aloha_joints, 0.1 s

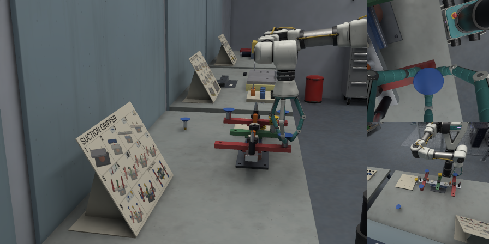R joints 82 17 -90 105 -95 88 133, 364 78 144, -5 3 -100, -70 71 6, 25, tips 0 -19 198, 15 9 198, -16 11 198. Torso joints 448. Base. Camera 455 1519 603, 17 -95 -27, -98 -18 0
[1.438, 0.304, -1.562, 1.834, -1.655, 1.544, 2.316, 0.14, 0.000, -0.019, 0.198, 0.015, 0.009, 0.198, -0.016, 0.011, 0.198, 0.448, 0.000, 0.000, 0.000]

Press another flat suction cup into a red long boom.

[1.439, 0.303, -1.563, 1.834, -1.655, 1.545, 2.317, 0.35, 0.000, -0.042, 0.199, 0.032, 0.019, 0.199, -0.032, 0.019, 0.199, 0.448, 0.000, 0.000, 0.000]
